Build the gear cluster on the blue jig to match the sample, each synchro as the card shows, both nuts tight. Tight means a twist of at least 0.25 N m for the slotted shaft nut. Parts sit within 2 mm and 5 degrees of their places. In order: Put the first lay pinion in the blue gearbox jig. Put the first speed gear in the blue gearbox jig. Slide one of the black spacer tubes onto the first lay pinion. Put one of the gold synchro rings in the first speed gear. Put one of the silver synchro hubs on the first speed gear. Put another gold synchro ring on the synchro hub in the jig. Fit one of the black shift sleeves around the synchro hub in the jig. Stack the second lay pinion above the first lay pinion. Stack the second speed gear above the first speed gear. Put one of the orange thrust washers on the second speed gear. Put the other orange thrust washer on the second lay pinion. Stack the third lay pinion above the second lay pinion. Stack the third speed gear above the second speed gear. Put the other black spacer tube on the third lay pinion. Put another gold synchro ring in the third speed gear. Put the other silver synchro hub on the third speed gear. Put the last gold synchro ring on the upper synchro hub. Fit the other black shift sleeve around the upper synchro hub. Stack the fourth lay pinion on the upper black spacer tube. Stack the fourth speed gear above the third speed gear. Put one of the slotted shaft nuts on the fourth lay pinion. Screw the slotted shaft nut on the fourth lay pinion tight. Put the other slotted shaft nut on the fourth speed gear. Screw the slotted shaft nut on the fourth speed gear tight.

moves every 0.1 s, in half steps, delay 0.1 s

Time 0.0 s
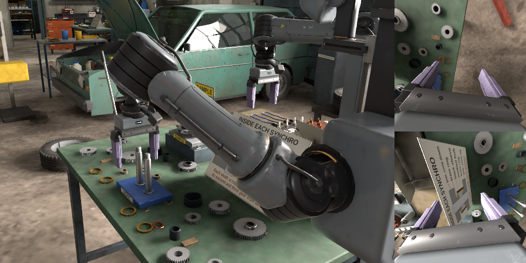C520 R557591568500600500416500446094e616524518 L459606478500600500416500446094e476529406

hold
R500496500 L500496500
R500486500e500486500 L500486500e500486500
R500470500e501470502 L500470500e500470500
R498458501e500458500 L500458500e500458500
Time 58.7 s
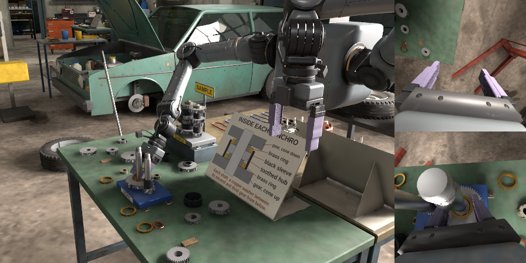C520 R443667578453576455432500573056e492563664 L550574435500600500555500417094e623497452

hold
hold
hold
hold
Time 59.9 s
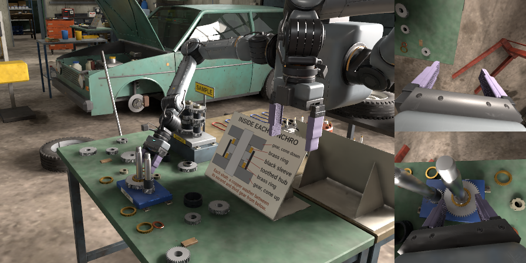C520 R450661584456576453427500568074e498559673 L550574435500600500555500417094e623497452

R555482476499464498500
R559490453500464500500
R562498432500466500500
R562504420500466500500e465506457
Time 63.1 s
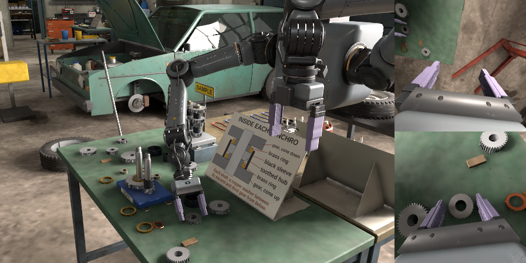C520 R498679524525577441408500461074e483575622 L550574435500600500555500417094e623497452

R499500498500500500460
R500500500500500500460
hold
R500500500500500500460
R500500500500500500490
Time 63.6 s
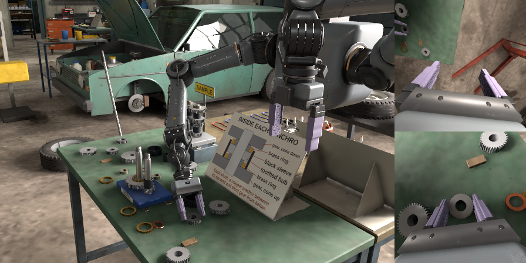C520 R498679524525577441408500461058e483575622 L550574435500600500555500417094e623497452

R500500500500500500490
R500500500500500500490
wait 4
R500484500
R500464500
R497444497500508500500e490464519
R495430498500518500500
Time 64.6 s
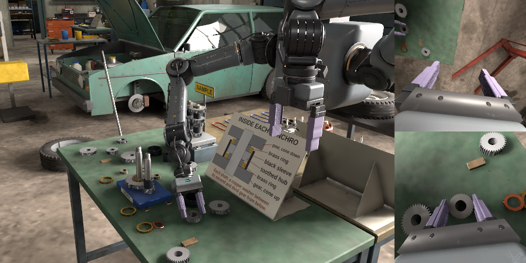C520 R499676524525577441408500461057e483573623 L550574435500600500555500417094e623497452

R491420503500528500500
R485416512500534500500
R473420520500534500500
R460426532500534500500
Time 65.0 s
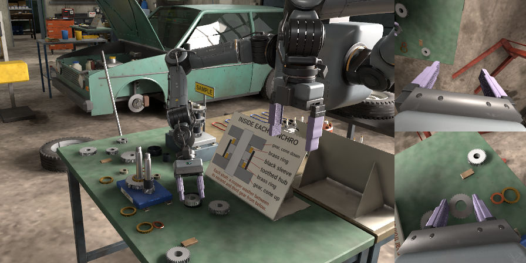C520 R496659525513577437402500480057e481564632 L550574435500600500555500417094e623497452

R453432541500536500500
R451436548500536500500
R448442551500536500500e516468560
R445446552500534500500e518470560
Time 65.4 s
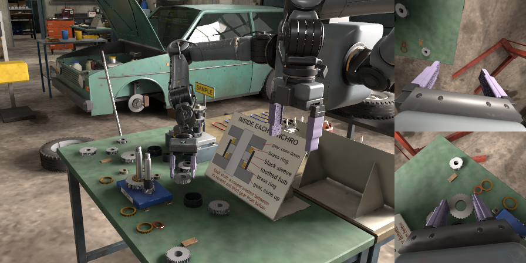C520 R487644533495577436400500507057e483557646 L550574435500600500555500417094e623497452

R442456556500534500500e519474557
R439464561500536500500
R436470564500536500500
R437476566500536500500
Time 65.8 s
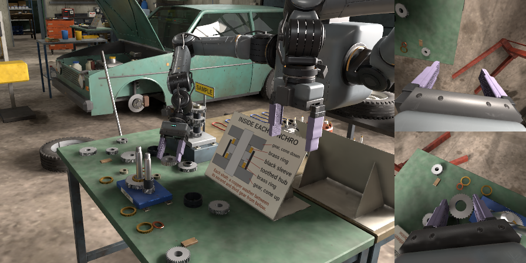C520 R474634546478577440406500534057e488552658 L550574435500600500555500417094e623497452

R435484567500536500500
R434490569500536500500
R434494569500536500500
R436496568501536502500
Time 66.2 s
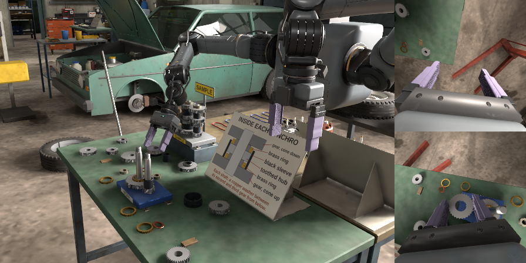C520 R460630561463577448419500558057e494551668 L550574435500600500555500417094e623497452

R444500561501534502500
R451502552500534500500e505494509
R462502542500530500500
R471502530500522500500
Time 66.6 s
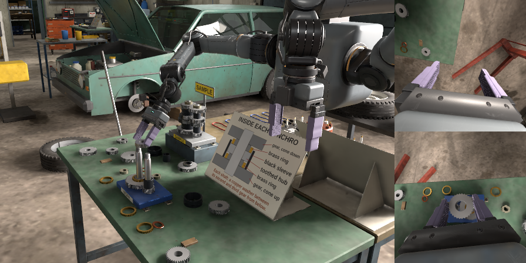C520 R446630575449577461439500579057e497550673 L550574435500600500555500417094e623497452

R485506516500512500500
R495506504
hold
hold
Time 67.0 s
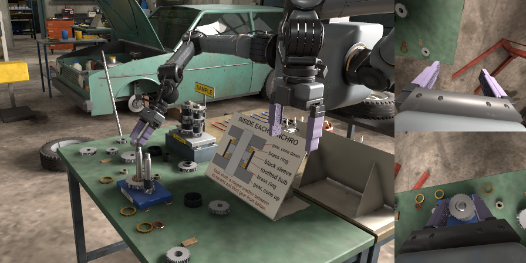C520 R443631578447577465445500584057e497551673 L550574435500600500555500417094e623497452

hold
R500510500
R500520500
R500522500
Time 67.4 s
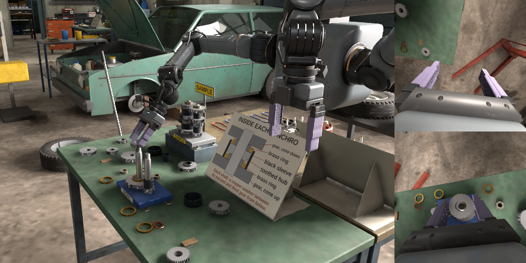C520 R443633578447577465445500584057e496551672 L550574435500600500555500417094e623497452

R500522500499500503500
R501530502
R501538502
R500550500
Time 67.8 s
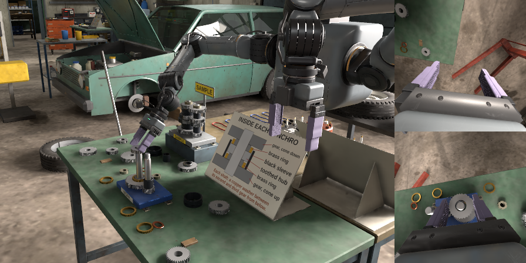C520 R443639578446576465445500584057e496553672 L550574435500600500555500417094e623497452

R500562500
R500572500e486522473
R498574501e483518472
R500564500500500500500e487520475
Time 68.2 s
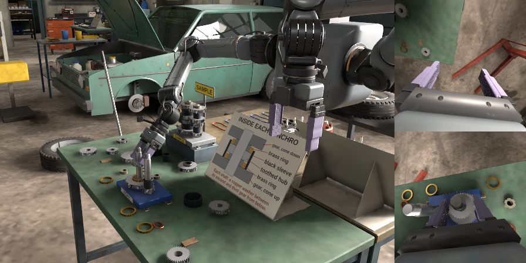C520 R443654578446576465445500584057e493557668 L550574435500600500555500417094e623497452

R500552500
R500538500
R500524500
R500510500
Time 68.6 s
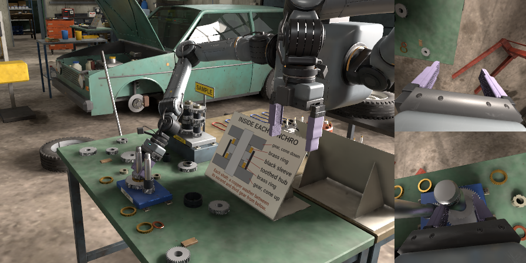C520 R443664578446576465445500584057e491561663 L550574435500600500555500417094e623497452

hold
hold
R498500501500500500510
hold
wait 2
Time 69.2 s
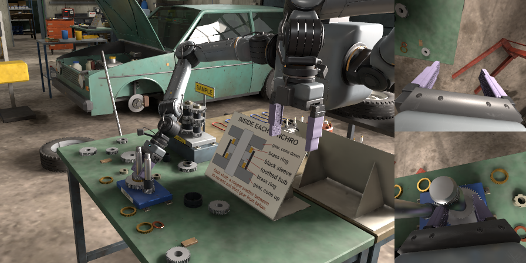C520 R443665578446576465445500584058e491562662 L550574435500600500555500417094e623497452

hold
hold
R504490500
R508472504
R512448508
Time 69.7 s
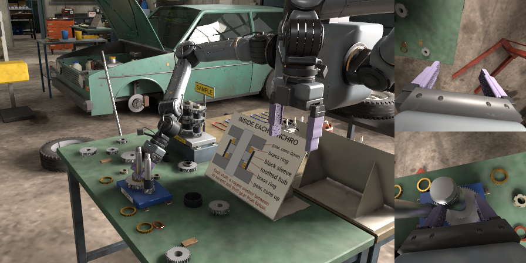C520 R443664578446576465445500584067e491562663 L550574435500600500555500417094e623497452

R512430510
R514414508
R514404503
R510404488502502499500
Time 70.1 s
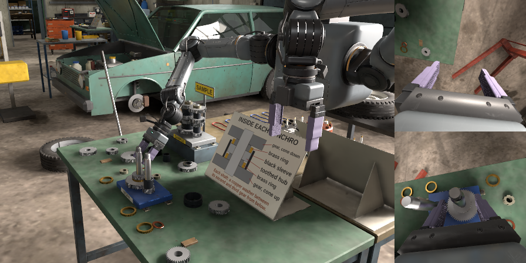C520 R446649580446576465445500584067e496556671 L550574435500600500555500417094e623497452

R502410465502506499500e483472483
R491422441501508497506e462470448
R485436425501510497500e449468419
R482448415501512497500e447476402
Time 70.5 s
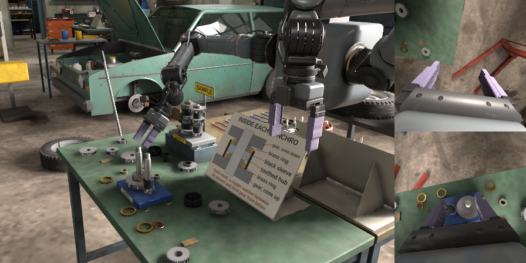C520 R447630574445577467448500585067e494550668 L550574435500600500555500417094e623497452

R481458409501512497500e450480393
R481480409501510497500e457484390
R480504411502510499500
R482536423502512499500
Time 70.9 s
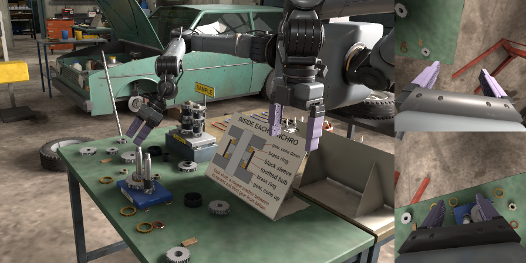C520 R443621554444578472455500589073e483546646 L550574435500600500555500417094e623497452

R485564437501512497500
R490584455501512497500
R493594469501510497500
R495600481500510500500
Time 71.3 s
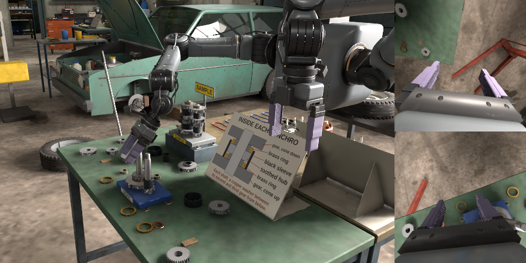C520 R439634540443579478464500593073e479551626 L550574435500600500555500417094e623497452

R496604489500512500500e506552453
R498600494501512497500e509548454
R499590496501510497500e510544462
R500574500499508498500
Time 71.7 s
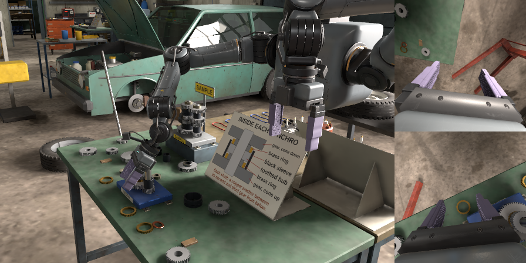C520 R438656536443580484472500596073e481562614 L550574435500600500555500417094e623497452

R501556502500508500500
R499536503500506500500
R500520500
R499508503
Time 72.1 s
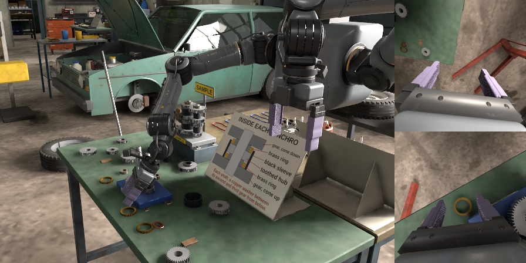C520 R439669536443581487478500597073e483570609 L550574435500600500555500417094e623497452

hold
hold
hold
R500514500500500500495
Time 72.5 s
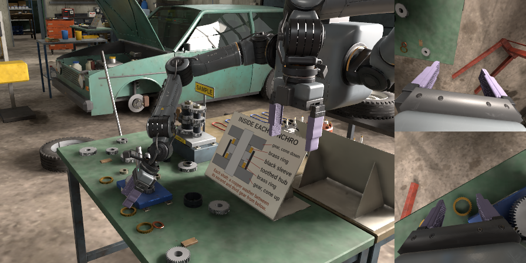C520 R438670537443581487478500598073e483570609 L550574435500600500555500417094e623497452

R500528500
R501538502
R501538502
R500530500
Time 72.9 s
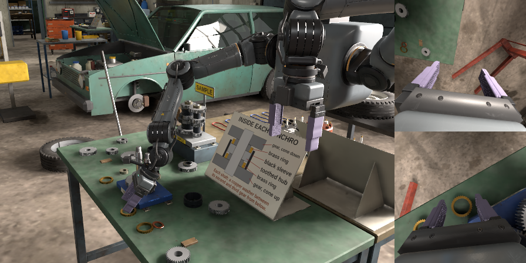C520 R438676537443581487478500598068e484573608 L550574435500600500555500417094e623497452

R500520500
hold
R500504500
hold
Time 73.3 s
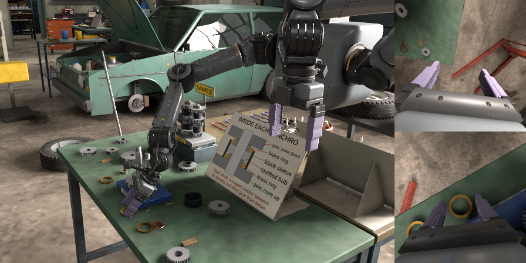C520 R438680537443581487478500598068e485576606 L550574435500600500555500417094e623497452

R500500500500500500460
R500498500500500500460
R500500500500500500460
R500500500
R500500500500500500460
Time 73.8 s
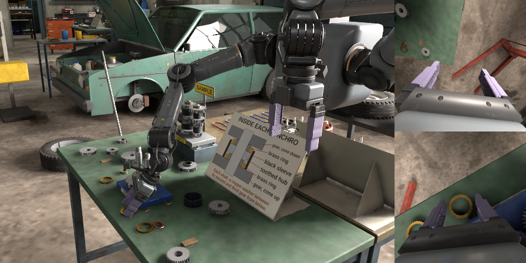C520 R438680537443581487478500598064e485576606 L550574435500600500555500417094e623497452

R500500500500500500490
R500500500500500500490
R500500500500500500490
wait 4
R500480500
R500458500
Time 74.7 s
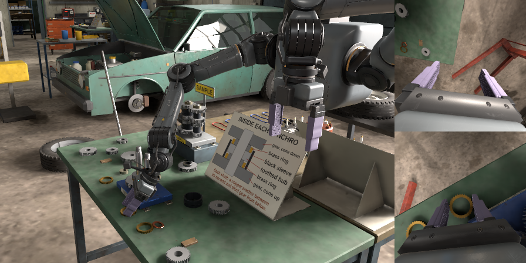C520 R438680537443581487478500597056e485576606 L550574435500600500555500417094e623497452

R497436499
R498422501
R500410500500496500500e486450524
R501404502500492500500e485440529
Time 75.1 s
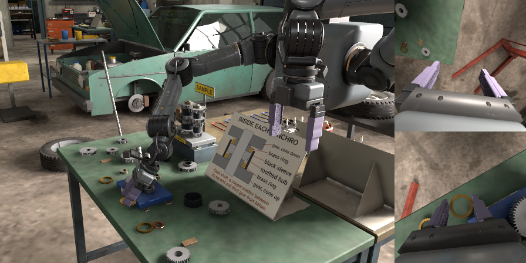C520 R438664537443581487477500597056e482566612 L550574435500600500555500417094e623497452

R501402508500488500500
R502406518502486499500
R503414537502486499500
R505422554500486500500
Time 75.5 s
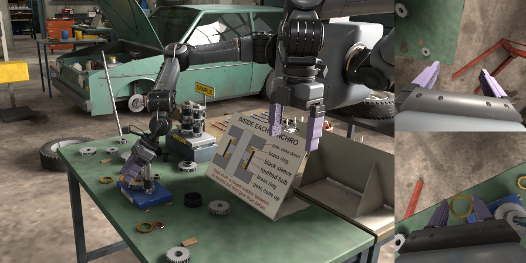C520 R439646539444581482469500595056e480557620 L550574435500600500555500417094e623497452

R507440572499486498500
R510460584499486498500
R510478592500484500500
R511488594500484500500
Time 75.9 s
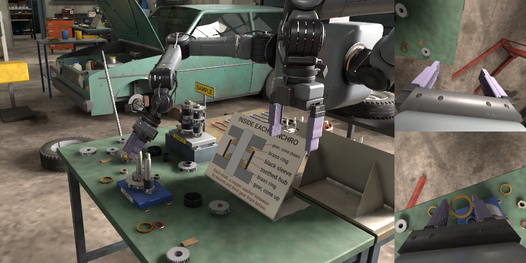C520 R440632554446581476460500591056e482550641 L550574435500600500555500417094e623497452

R510494586500486500500
R509498576500486500500
R507502559500488500500
R505504543500490500500
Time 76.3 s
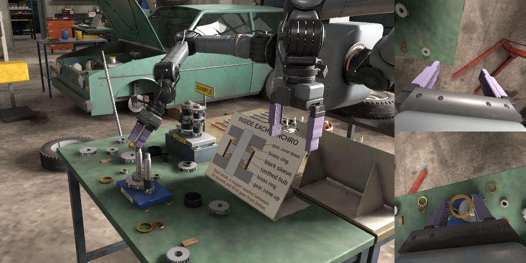C520 R442630572449581470449500586056e491550664 L550574435500600500555500417094e623497452

R501506521
R500506506
R500504500
R500502500
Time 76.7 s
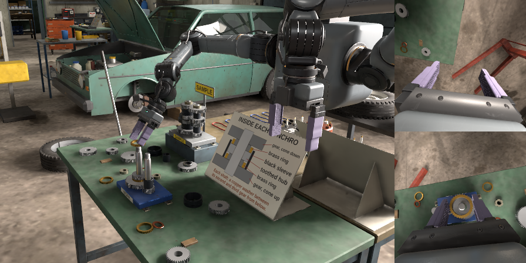C520 R443631578450581468445500584056e495550670 L550574435500600500555500417094e623497452

hold
hold
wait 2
R502510499
R503520501
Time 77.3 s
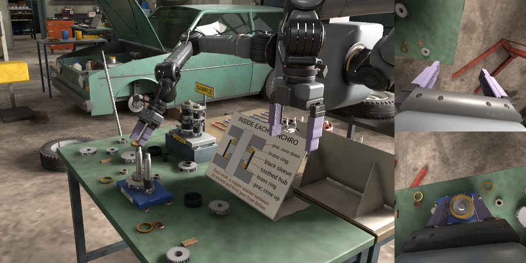C520 R443632578450581468446500584056e495550670 L550574435500600500555500417094e623497452

R503522503
R503524503
R501534502e495504493
R500546500
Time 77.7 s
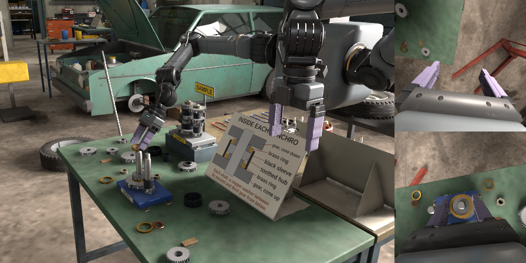C520 R444637579450581468446500584056e495552670 L550574435500600500555500417094e623497452

R500562500
R503578501
R503578501
R501568502
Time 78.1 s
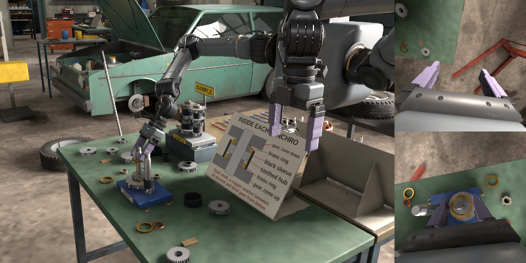C520 R444650579451581468446500584056e493556666 L550574435500600500555500417094e623497452

R498548501500500500500
R500532500
R501516502
hold
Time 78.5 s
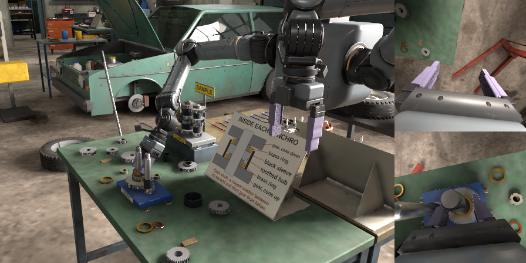C520 R444662579451581468446500584056e491560663 L550574435500600500555500417094e623497452

hold
hold
R500500500500500500510
hold
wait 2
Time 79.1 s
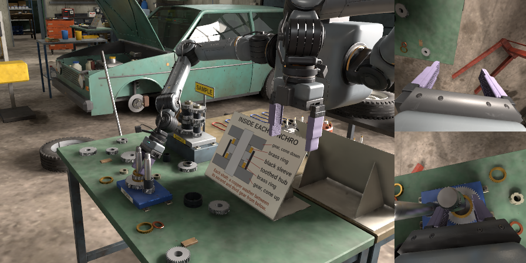C520 R444662579451581468446500584062e491560663 L550574435500600500555500417094e623497452

R502498499
R510490505
R519482512500498500521
R531476521500492500500
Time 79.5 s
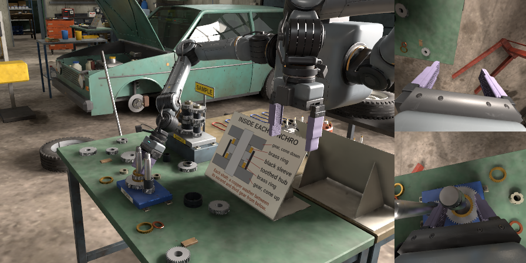C520 R445661579451581468446500584066e491560663 L550574435500600500555500417094e623497452

R541470523500482500500
R551464528500474500500
R558464530498468501500
R564468523498466501500
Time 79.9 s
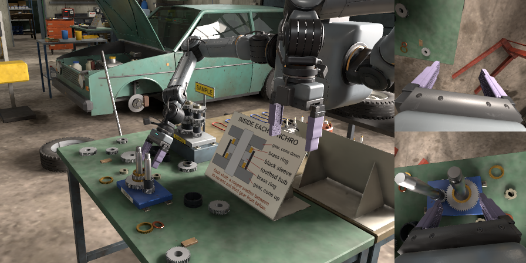C520 R453655584455581462436500577087e498557674 L550574435500600500555500417094e623497452

R567474514498466501500
R567486492498464501500
R567498473498464501500
R564510455498466501500
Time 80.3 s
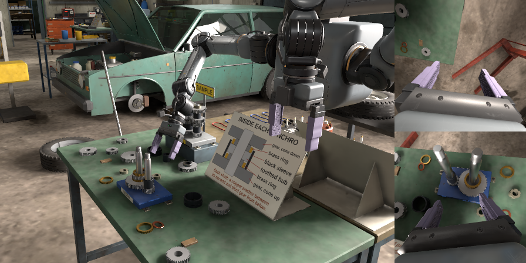C520 R468649587466580451418500557087e508554685 L550574435500600500555500417094e623497452

R560518444498466501500
R552524438497466499500e459512458
R547528436497466499500e453512447
R543528433496464501500e453514443
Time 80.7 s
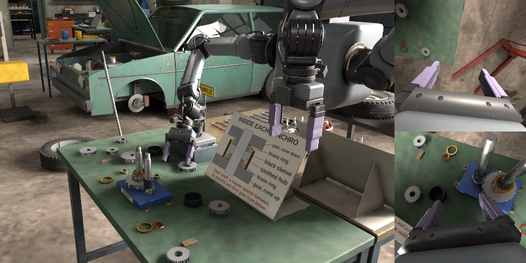C520 R481653576480579442406500534087e503556679 L550574435500600500555500417094e623497452

R546532434498464501500
R542532435498466501500
R540534441497466499500
R534534449497466499500
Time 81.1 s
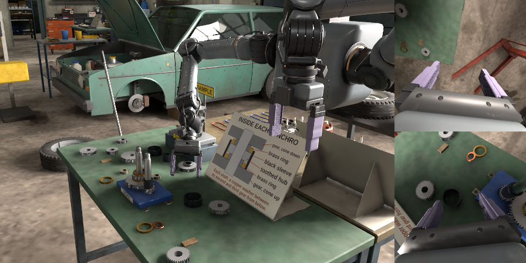C520 R491660561495578438400500507087e493560666 L550574435500600500555500417094e623497452

R528532460498466501500
R520528473498472501500
R512524487498478501500
R507518495500488500500
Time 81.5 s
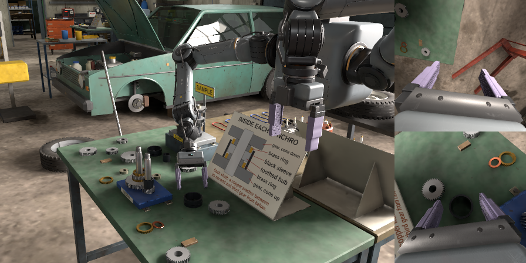C520 R497667552511577437401500483087e488565654 L550574435500600500555500417094e623497452

R502510499
R500504500
hold
hold
